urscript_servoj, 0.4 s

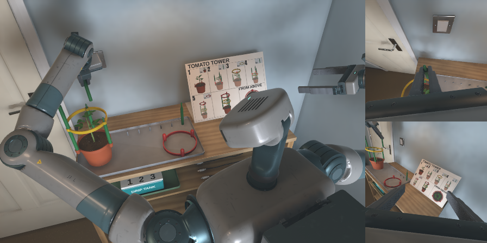R joints -12 63 85 134 -71 91 5, 355 -479 343, 86 34 -37, 39 -92 8, 128. L joints 107 39 -74 86 -109 91 48, 781 278 351, 63 3 -78, 6 -100 1, 12. Torso joints 631. Base. Camera -229 316 881, 71 -32 -63, -44 -89 -5
servoj([-0.2119, 1.0926, 1.4849, 2.3472, -1.2430, 1.5805, 0.0948]) # right
rq_move(0) # right
servoj([1.8598, 0.6814, -1.2929, 1.4999, -1.8956, 1.5900, 0.8319]) # left
rq_move(230) # left
set_torso([0.631])
set_base([0.000, 0.000, 0.0000])

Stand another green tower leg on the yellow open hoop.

servoj([1.8628, 0.7064, -1.2923, 1.4851, -1.9047, 1.5912, 0.8121]) # left
rq_move(255) # left
